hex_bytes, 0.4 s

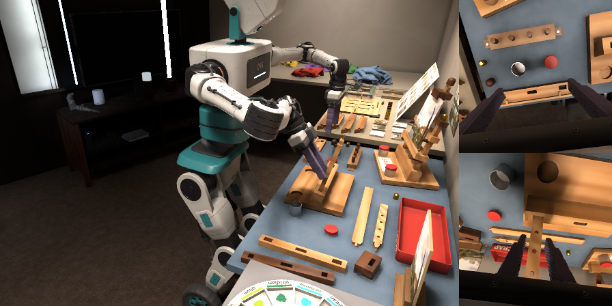R 313 547 988, 52 81 -27, 46 0 89, 38. L 448 532 1378, 0 100 0, -47 0 -88, 128. Base. Camera 669, 0 43 90, 100 1 0

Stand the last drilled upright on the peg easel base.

81979A6B97E58547AAB45800800800800800800000800800800
